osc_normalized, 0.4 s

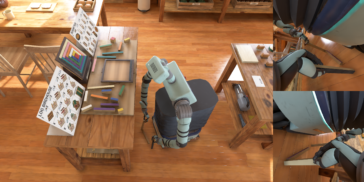R 330 -110 187, 41 24 -88, -46 89 3, 0, tips 10 34 103, 18 36 101, 3 52 106. L 307 140 184, 37 -1 -93, -4 100 -3, 9, tips 12 -28 105, 19 -49 106, 3 -50 105. Base. Camera 654 821 2048, -15 -58 -80, -97 25 -1

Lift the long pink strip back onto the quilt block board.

[0.000, 0.000, 0.000, 0.000, 0.000, 0.000, 1.00, 0.000, 0.000, 0.000, 0.000, 0.000, 0.000, 0.000, 0.000, 0.000, 0.002, 0.002, -0.016, -0.013, 0.095, 0.002, 1.00, 0.000, 0.000, 0.000, 0.000, 0.000, 0.000, 0.000, 0.000, 0.000, 0.000, 0.000, 0.000]
